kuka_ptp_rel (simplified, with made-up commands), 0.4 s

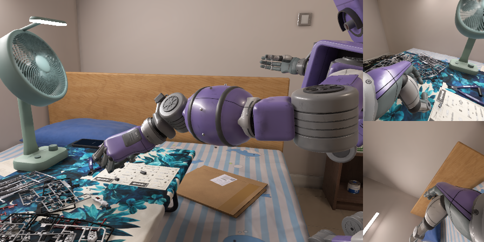R joints 62 -20 -17 139 -13 -71 93, 563 -14 538, 66 73 16, 75 -65 -12, 96, tips 15 -12 123, 21 106 124, 4 106 125, -13 107 122. L joints -39 61 73 103 41 -47 105, 386 692 289, 59 4 -81, -1 -100 -6, 14, tips 17 -26 106, 18 -65 108, 6 -43 74, -10 -40 66. Torso joints 191. Camera -267 903 563, 82 -51 -24, -53 -85 1

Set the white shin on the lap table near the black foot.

R: PTP_REL {A1 0.17, A2 -0.12, A3 0.01, A4 0.07, A5 -0.05, A6 -0.19, A7 -0.09}
L: PTP_REL {A1 -3.65, A2 13.37, A3 5.51, A4 -15.72, A5 7.82, A6 -23.84, A7 -10.02}
L: GRIP(9.6)
L: SET_thumb({thumb_x 0.0, thumb_y -2.0, thumb_z 0.1})
L: SET_index({index_x -0.8, index_y -0.3, index_z -0.3})
L: SET_middle({middle_x -0.8, middle_y 0.1, middle_z 0.5})
L: SET_ring({ring_x 0.0, ring_y 0.0, ring_z 0.8})
